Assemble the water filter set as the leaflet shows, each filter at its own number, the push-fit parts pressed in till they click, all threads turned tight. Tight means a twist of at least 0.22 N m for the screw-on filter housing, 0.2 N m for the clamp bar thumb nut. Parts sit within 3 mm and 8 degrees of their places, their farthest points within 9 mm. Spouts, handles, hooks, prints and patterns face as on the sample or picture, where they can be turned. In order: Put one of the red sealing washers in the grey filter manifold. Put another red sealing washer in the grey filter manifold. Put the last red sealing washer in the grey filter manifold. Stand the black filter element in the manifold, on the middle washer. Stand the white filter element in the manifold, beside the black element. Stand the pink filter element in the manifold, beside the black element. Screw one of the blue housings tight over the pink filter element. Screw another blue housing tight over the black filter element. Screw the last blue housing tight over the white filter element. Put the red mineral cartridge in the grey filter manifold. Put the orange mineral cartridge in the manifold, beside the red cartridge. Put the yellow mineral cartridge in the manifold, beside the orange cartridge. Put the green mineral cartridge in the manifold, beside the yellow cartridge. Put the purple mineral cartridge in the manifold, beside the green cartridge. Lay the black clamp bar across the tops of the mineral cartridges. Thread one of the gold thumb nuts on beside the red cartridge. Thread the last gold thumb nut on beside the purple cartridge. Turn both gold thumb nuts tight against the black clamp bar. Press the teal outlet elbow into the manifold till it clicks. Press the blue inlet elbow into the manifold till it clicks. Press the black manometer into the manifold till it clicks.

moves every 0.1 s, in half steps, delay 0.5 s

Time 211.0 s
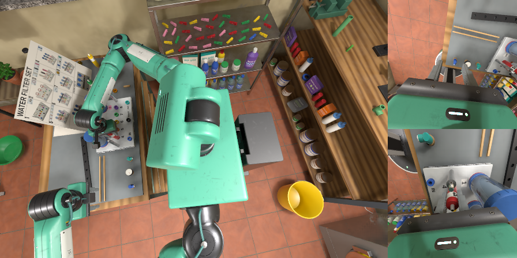C571 R400711314500600501405500470025e420661403 L408681240500600500479500598050e434637151

hold
R503496500500500500511
hold
hold
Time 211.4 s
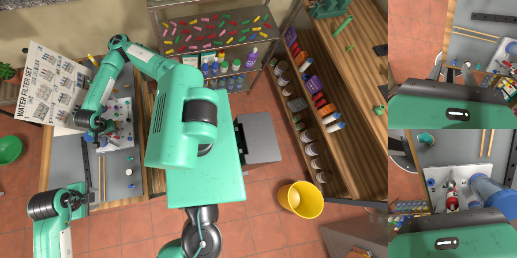C571 R400711314500600501405501470025e421661403 L408681240500600500479500598050e434636151

hold
R501488499
R501466499
R501444499
R503428500e490462498
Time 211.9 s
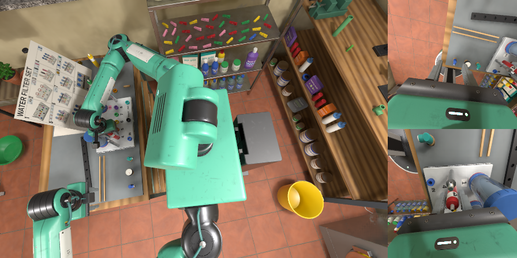C571 R400711314500600500405500470036e421661403 L408680240500600500479500598050e434636151

R501426510
R496436522
R489452545
R483466568
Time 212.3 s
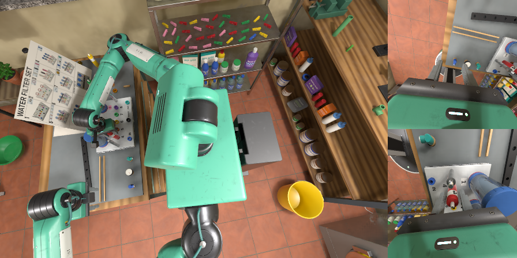C571 R400706314500600500405500470036e420658403 L408680240500600500479500598050e434636151

R479476588
R476482599
R474488606500500500506
R474492606
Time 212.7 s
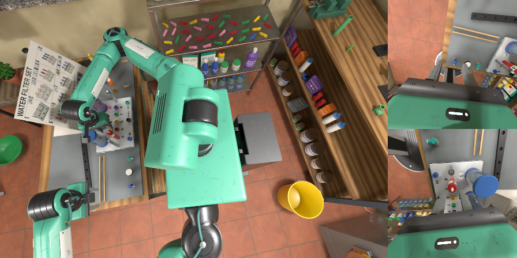C571 R399693316500600500405500469036e420652405 L408680240500600500479500598050e434636151

R474494606
R474498606
R474500606
R474504606503500500500e548486527
